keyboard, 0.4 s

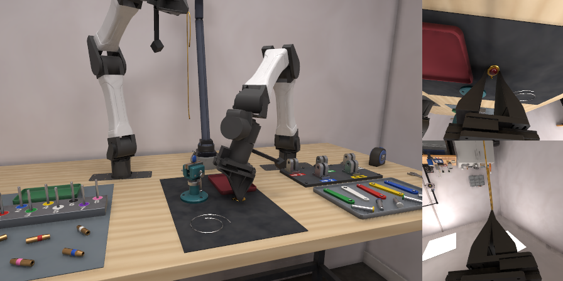R -56 -150 626, 66 21 -72, 72 10 69, 0. L 77 297 687, -34 94 -6, 18 0 -98, 20. Camera 1132, 0 21 98, 100 0 0

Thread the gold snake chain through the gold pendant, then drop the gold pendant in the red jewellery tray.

L> d6 r11 s2 k4 e1 x3
